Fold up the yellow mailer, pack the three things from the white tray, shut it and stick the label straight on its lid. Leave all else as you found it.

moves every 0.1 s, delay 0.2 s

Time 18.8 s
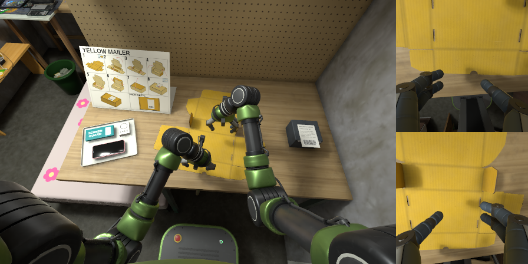C559 R526680364507600504599494487066t500457645i512541647m488541647e552646277 L502685322498599511598504479066t500542645i512459646m488459646e445653247

R497531499502505501500 L508514496
R499530499
R500530499 L500501499
R500522499
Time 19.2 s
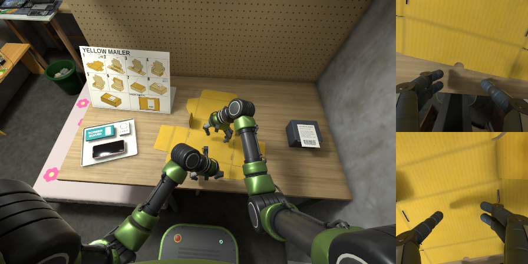C559 R522695364500600499594500467066t500457645i512541647m488541647e552648273 L509696316501600507600499495066t500542645i512459646m488459646e442653243

hold
hold
hold
hold
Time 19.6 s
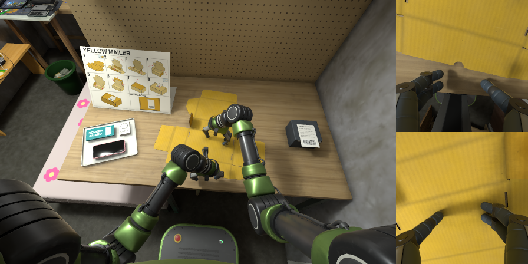C559 R522700365501600501594500466066t500458645i512541646m488541646e552648274 L509696317501600507600499495066t500542645i512459646m488459646e442653244

Rt500500501
hold
Rm500499501
L501500502
Ri500499501 L501500503
hold
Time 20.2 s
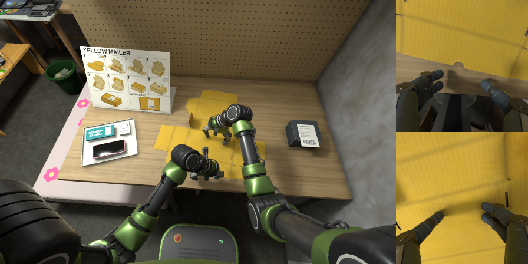C559 R522699365500600501594500466066t500458645i512542646m488542646e552648274 L509696317501600507600499495066t500542645i512459646m488459646e442653244

Rm500498502
hold
hold
R501513498i500499501 L500511500
R501514498 L500520501
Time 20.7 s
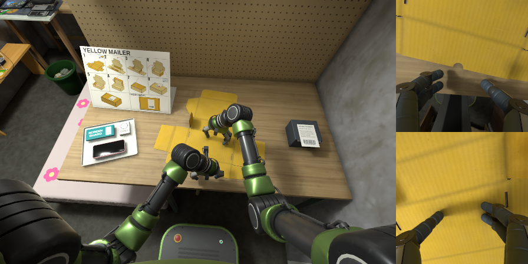C559 R522699365500600500594500466066t500458645i512541646m488542646e552648274 L509696318501600507600499495066t500542645i512459646m488459646e443653245

Ri500498501 L501519507
L503510514
R501515498m500497501 L503505516
L503504514
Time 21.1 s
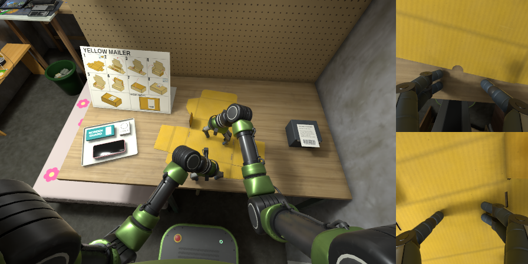C559 R522699365501600501594500466066t500458646i512541647m488542646e552648275 L510700319501600507600499495066t500542645i512459646m488459645e443653245

L502501514m500501502
L501498513
R500515496498500501500 L501495512
L501492511502498499500
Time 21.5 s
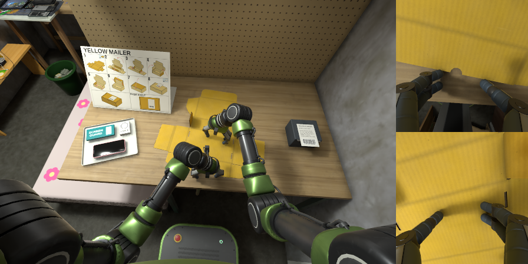C559 R522699366501600502594500467066t500457646i512541647m488541646e552647275 L510700321501600505600500493065t500541645i512459646m488459646e445653249

L502489510t500502500m500500501
L502487510503498499500m500500499
L502487511505498499500t500503500m500500499
Ri500500501m500499502 L502486512507498498500
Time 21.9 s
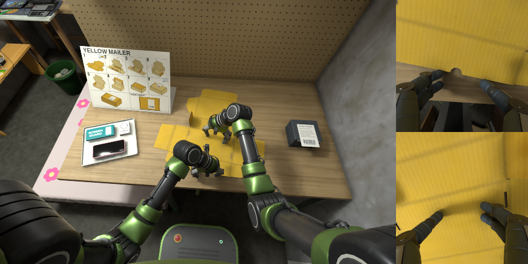C559 R522699366501600501594500466066t500457646i512540647m488541646e552647275 L510698321501600505600500493065t500541645i512459646m488459647e445653248

L503485514509498498500t500504501
L503484516510498498500
Rt500502500 L504485519510498498500i500501501
L504488519509498498500t500505500
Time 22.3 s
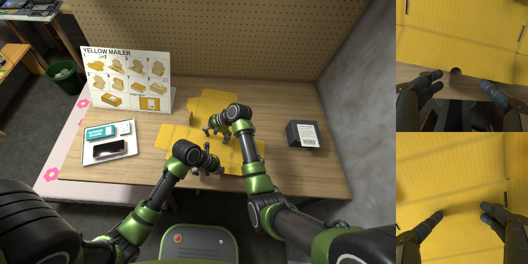C559 R522699367501600501594499467066t500457646i512540647m488540647e552647276 L510694322502599511600499493064t500540645i512458646m488459646e445653248

L501494508504498499500t500506500
Ri500501500m500500501 L499503495498498500500
L497511484494498501500
L496517480494499501500t500501500
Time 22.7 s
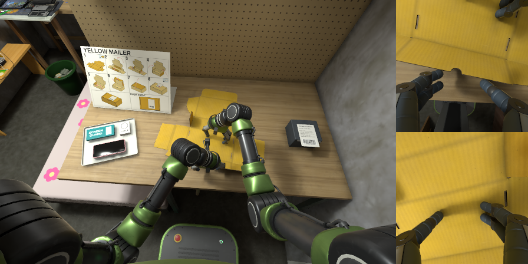C559 R522699366501600501594499467066t500458645i512541647m488540647e552647276 L511689325504598518600498493066t500542645i512459647m488459646e444653247

L497524485504500499500t500498500i500500499
L499528495514500497500t500497500
L501519505518500497500
Rt500501501 L502503512516500497500
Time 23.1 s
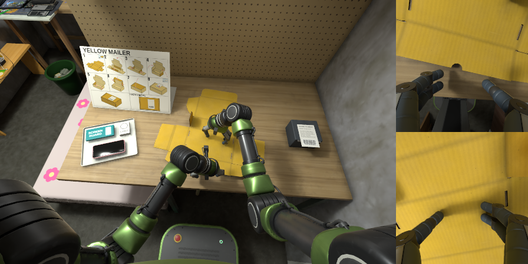C559 R522699366501600501594499467066t500458645i512541647m488541646e552647275 L510697319504598519600497494067t500544646i512460647m488459646e440652240

L503490517515500497500t500499500
L504483521515500497500
L505480525512499497500
L506480529508499498500
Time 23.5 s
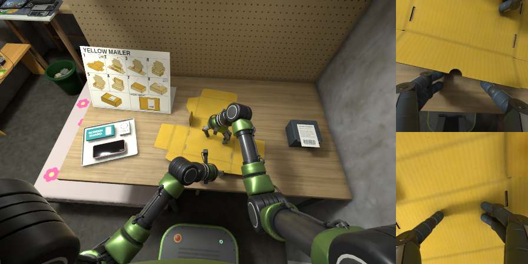C559 R522699366501600501594500467066t500458646i512541647m488541646e552647275 L510697323507594535600495493066t500542645i512459646m488459646e437652238

L507483533506499499500
L507488534505499499500
L507493534505499499500
L507498533506499499500
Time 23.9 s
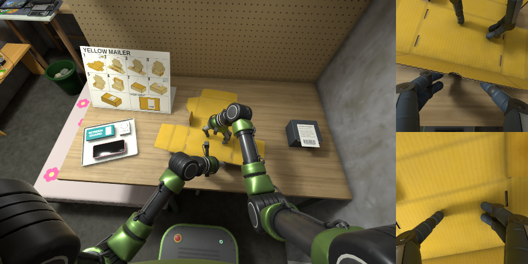C559 R522699366500600501594500467066t500458646i512541647m488541646e552647275 L512691332509589544599494492065t500542645i512459646m488459646e438652239

L506503530507499498500
Rm500500501 L505507526508499498500
Rt500501500 L503506518t500501500
Rt500501500
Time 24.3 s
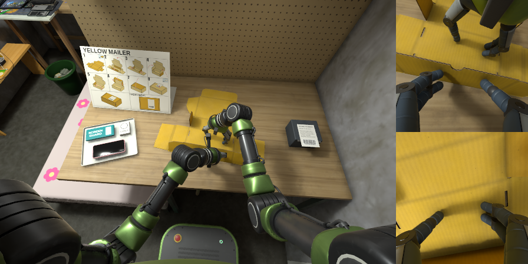C559 R522699366500600501594500467066t500458646i512541647m488541646e552647275 L514691343511585551599493492065t500542645i512459646m488459646e443653245

Rt500501500
Rt500500501m500500502
Rt500500501
Ri500499500
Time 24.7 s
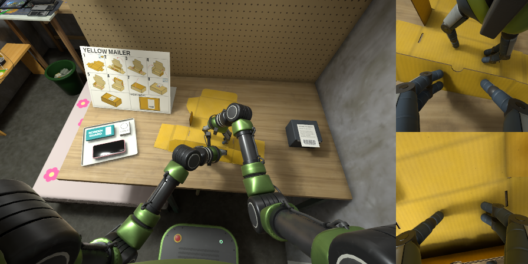C559 R522699366501600501594500467066t500458646i512541647m488541646e552647275 L515691345511584553599492492066t500542645i512459646m488459646e444653246

R501514496 L501503506501500500500
R501513499 L502508514502500500500i500500501
R501512500t500499500 L503512519
L502514520i500500501
R501512499 L502515518
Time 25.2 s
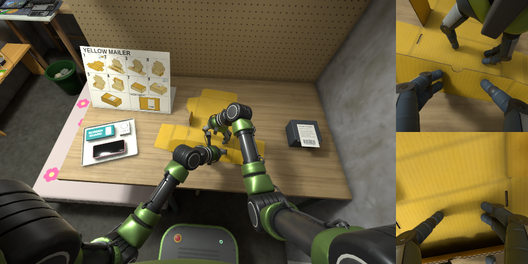C559 R522699366500600500594500467066t500458646i512541646m488541647e552647276 L515693347511583554599492492066t500542645i512459646m488459646e444653247

L502516515t500502501
Ri500501500 L502517513
Rt500501500m500501501 L501518513m500500501
L500513509i500501502
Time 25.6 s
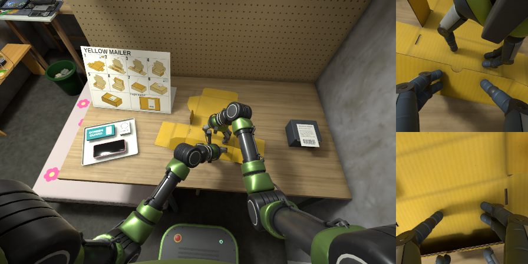C559 R522700368501600501594499467066t500457646i512541647m488540647e552647278 L516694351512582556599492491066t500541645i512458646m488459646e446653250

L499504504
Rm500501501 L498496496497499500500t500502502
L496489485494499501500m500499501
Ri500499500 L495486475492499501500
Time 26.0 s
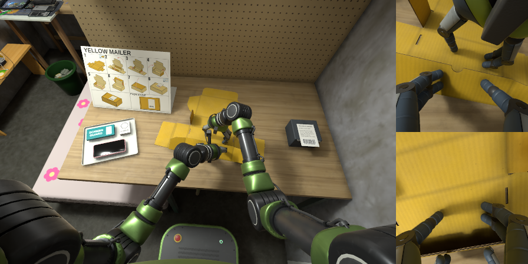C559 R522699367500600500594500467066t500458645i512542646m488541646e552647277 L515693349511583555599492491066t500543646i512460647m488459647e445653248

L493488468491499502500
Rm500500502 L484491465490499503500i500500499
Ri500498501 L470492465491499504500
L454489471488498508500t500499499m500500499
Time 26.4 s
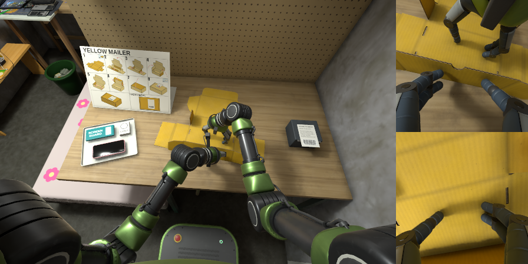C559 R522699366500600500594500467066t500458645i512542646m488541646e552647276 L513689340510587548599493492068t500544647i512459648m488458647e443653245

L443484479482495514500
L439482492480493516500t500499499
L441484505483493515500
L455496514488495510500
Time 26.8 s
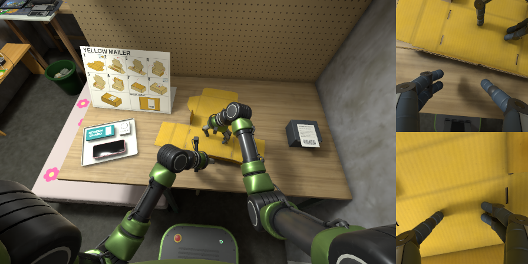C559 R522699366501600500594499467066t500458645i512542647m488541647e552647276 L495684330497595531600505497067t500543646i512459647m488459646e441652239

L475511518
Ri500498500 L492522518497499503500
L500523515
L499517515500501501500
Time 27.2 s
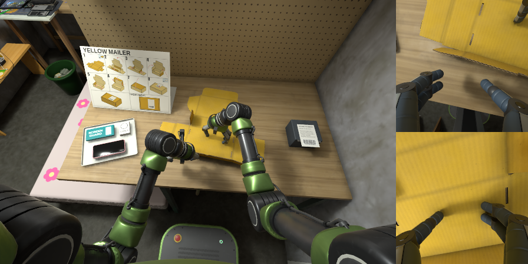C559 R522699366501600500594499467066t500458645i512542647m488541647e552647276 L483685333488597521599512500066t500542646i512459647m488459646e444653244

L493509517500504500500
L490504519501510500500
Rt500500501i500497501m500500501 L490501520503518500500
L493502517505523500500
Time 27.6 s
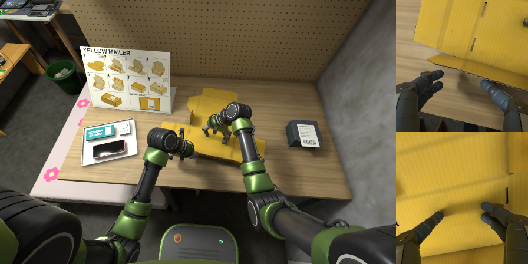C559 R522699366501600500594499467066t500458645i512542647m488541647e552647276 L481690340488597522599513496066t500542646i512459647m488459646e446653249

Ri500497500 L497501513508523500500
L500502509509522499500
L502502507509521498500
L503502507511523497500
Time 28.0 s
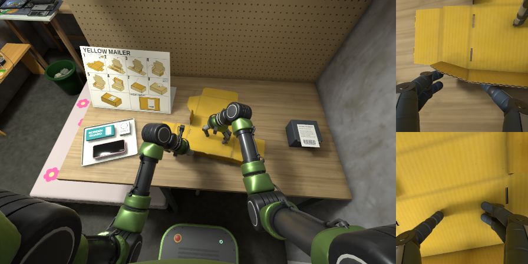C559 R522699366500600500594500467066t500458646i512542647m488541647e552647276 L480691344494595530595514474066t500542646i512459647m488459646e447653251

L506503508516527494500
L509503508517530492500
L513503507515530491500
Ri500496500 L516502505511527493500i500502500
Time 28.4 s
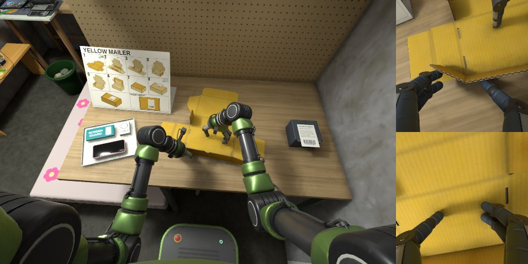C559 R522699366500600500594500467066t500458646i512542647m488541647e552647276 L481691347510589544585516449067t500542646i512458647m488459646e447653249

L519501503506523496500
L522500501500517500500i500503500
L527499498495509505500
L530498496490499509500i500503500
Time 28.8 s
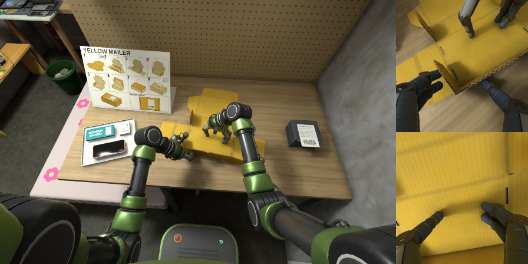C559 R522699366500600500594500467066t500458646i512541646m488541647e552647276 L488692349531582547565518426067t500542646i512458647m488459646e447653251

L531498495487490512500
Rm500500501 L529498494485484513500
Ri500497501 L526497494485482512500
L522497494486481509500i500501500
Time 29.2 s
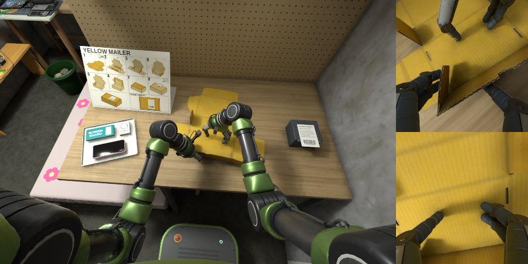C559 R522699366500600500594500467066t500458646i512541646m488541647e552647276 L497691347520590539566516427067t500542646i512459647m488458646e449653256

Rt500499500 L518498493490481506500i500499500m500503501
L513499494493485504500
L507500496497491502500t500499500
L500500501500500499500m500504500
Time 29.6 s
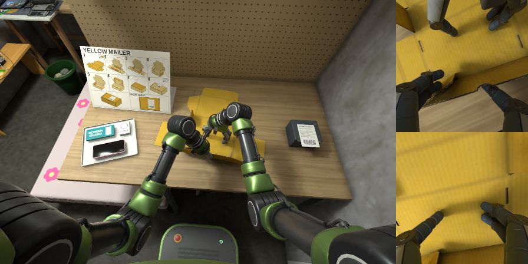C559 R522699366500600500594500467066t500458646i512541647m488541647e552647276 L503691344503596527579514441067t500542646i512460647m488457647e452652263

L493501506503510497500
L486502509507517495500m500505499
Rt500501500 L481503508512520492500
Rt500501500 L476498507515520489500
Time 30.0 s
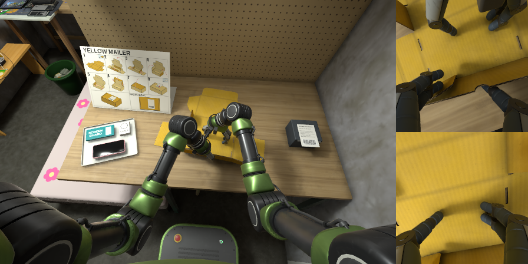C559 R522699366501600500594499467066t500458645i512541647m488541647e552647276 L503691345504596527578514439066t500543646i512460647m488460647e453652263

L473490507516519487500
L474479506514514487500m500499500
L479468505511508489500
L486469504507503493500m500498500
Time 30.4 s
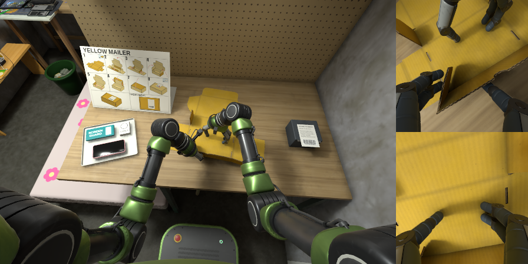C559 R522699366501600500594499467066t500458645i512541647m488541647e552647276 L494688347527587541563516424065t500543646i512459647m488461646e448653256

Ri500498500 L493480503t500498499
L497492501501500499500t500499500
Lt500501500m500499500
Rt500500501 Lt500501500
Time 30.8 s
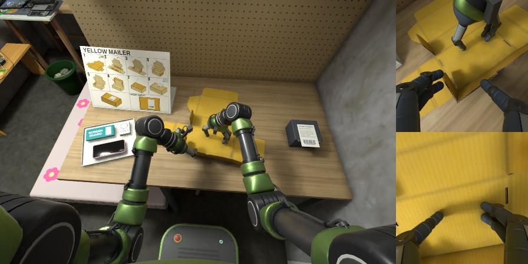C559 R522699366501600500594499467066t500458645i512541647m488541647e552647276 L491679348534582546562517423064t500541645i512459647m488460646e448653255

hold
L501501501
hold
Ri500498501 L494498505499496501500t500491500i500508500m500509500
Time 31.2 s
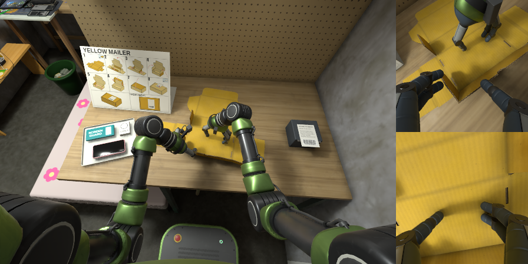C559 R522699366500600500594500467066t500458645i512541646m488541646e552647276 L490679348534582546562517423065t500542645i512459647m488460646e447653255

L481493511498489502500t500488500i500512500m500512500
L469490518495479503500t500488500i500512500m500512500
L464491522491470504500t500488500i500512500m500512500
L464493524488463504500t500488500i500512500m500512500
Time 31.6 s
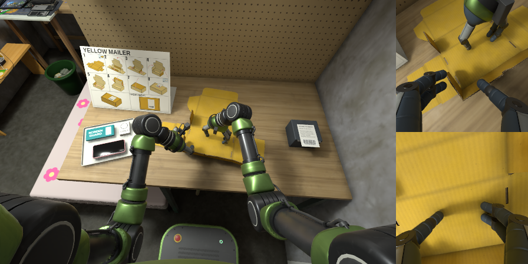C559 R522699366500600500594500467066t500458646i512541646m488541646e552647276 L487678350529583547567517428049t500533645i512467647m488468646e447653255

L467496523486459504500t500488500i500512500m500512500
L471499522486458502500t500497499i500504499m500503499
L473500521486458501500t500488496i500510497m500509497
L474502521486458499500t500498499i500502499m500502499
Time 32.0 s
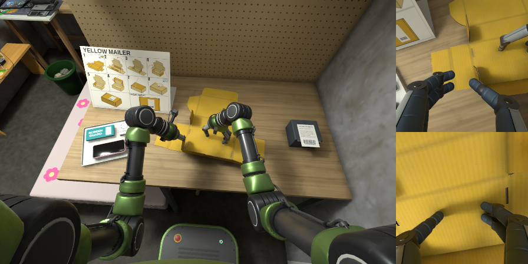C559 R522699366500600500594500467066t500458646i512541647m488541647e552647276 L472676359503592540594512467021t500519645i512481647m488481646e448652262

L474503520486458497500t500490497i500508498m500508498
L475504520486458495500t500503503i500499502m500499502
L475505520487458493500t500498500i500502500m500501500
L474508520488458491500t500492497i500507498m500506498
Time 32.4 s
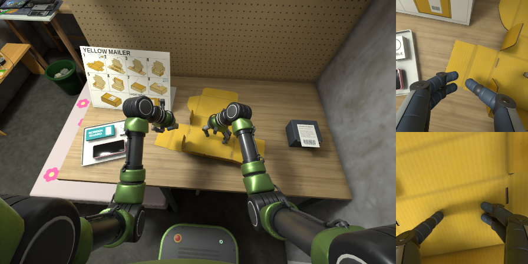C559 R522699366500600500594500467066t500458646i512541647m488541647e552647276 L464677365491597524599508509009t500513643i512486645m488486645e448651268

L474512519490459490500t500503501i500498501m500499501
L473520519491459489500
L473530519493459488500
L477538516495465489500
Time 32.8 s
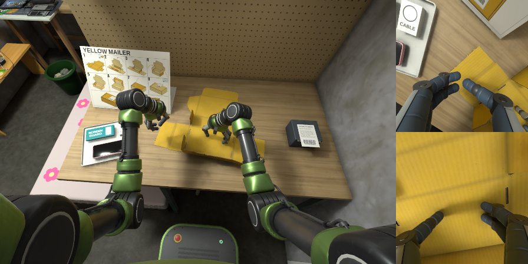C559 R522699366500600500594500467066t500458646i512541647m488541647e552647276 L455680371494600505584502555007t500512643i512488645m488488645e446650276

L484542511497476492500
L492535506499486496500m500499500
L497521502
Rm500499501 L500509500
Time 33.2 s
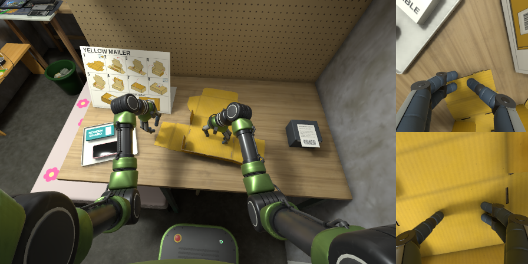C559 R522699366500600500594500467066t500458646i512541647m488541647e552647275 L448694376507600498556498583016t500517645i512484647m488485646e444649278

L501503500500500500500
L501501500
Rt500499500
R503512499 L500501500
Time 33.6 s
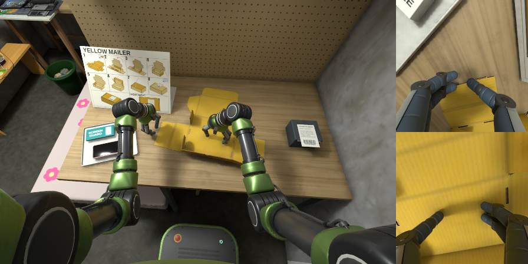C559 R522699366500600500594500467066t500458646i512541647m488541647e552647276 L447696376507600498554498584016t500517645i512484647m488484646e444649277

R503513502500501501500 L500510501
R504514505500502501500 L502518500
R504514506 L509516499
L515509498
R503514503t500499501 L517503498
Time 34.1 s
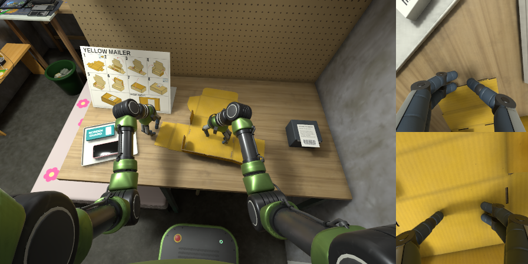C559 R522699367501600500594499465066t500458645i512541646m488541647e552647277 L448700376507600498554498584016t500517645i512484647m488484646e444649278

L515500498
Rm500497501 L513495498
L511492497
Rt500495501i500494500m500494500 L510489497t500506502
